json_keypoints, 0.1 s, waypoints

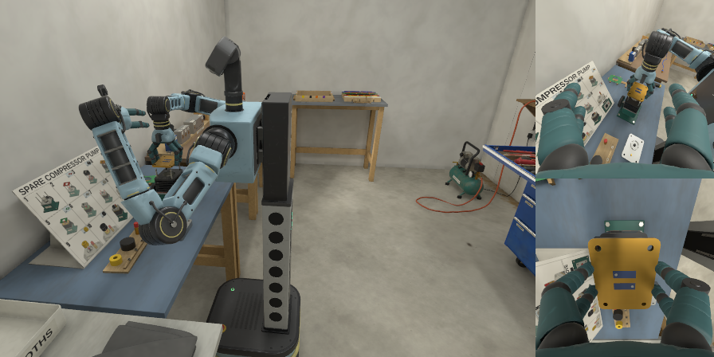R 343 -16 205, 0 0 -100, -100 -1 0, 76, tips 18 -46 131, 19 46 131, -19 46 131, -19 -46 131. L 345 240 420, 33 -87 -36, -90 -41 16, 112, tips 19 66 131, 19 -66 131, -19 -66 131, -19 66 131. Base. Camera -204 1111 667, 11 -90 -42, -99 -12 0
{"right": {"points": [343.4, -15.5, 324.8, 391.3, -15.5, 204.9, 295.7, -16.3, 204.8], "thumb": [18.5, -46.1, 131.2], "index": [18.6, 45.7, 131.0], "middle": [-18.6, 45.6, 131.2], "ring": [-18.6, -46.2, 131.2]}, "left": {"points": [305.1, 345.1, 463.3, 285.6, 213.6, 430.8, 403.9, 267.4, 409.3], "thumb": [18.6, 66.1, 131.0], "index": [18.6, -66.1, 131.0], "middle": [-18.6, -66.1, 131.0], "ring": [-18.6, 66.2, 131.0]}, "base": [0.0, 0.0, 0.000]}

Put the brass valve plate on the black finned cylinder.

{"right": {"points": [342.8, -16.8, 314.5, 384.6, -17.9, 195.0, 303.8, -18.2, 194.1], "thumb": [18.5, -23.2, 129.5], "index": [18.6, 8.7, 125.0], "middle": [-18.6, 10.4, 126.1], "ring": [-18.6, -10.2, 126.2]}, "left": {"points": [304.7, 346.4, 463.4, 285.4, 214.9, 430.8, 403.7, 268.7, 409.4]}, "base": [0.1, -0.1, 0.000]}
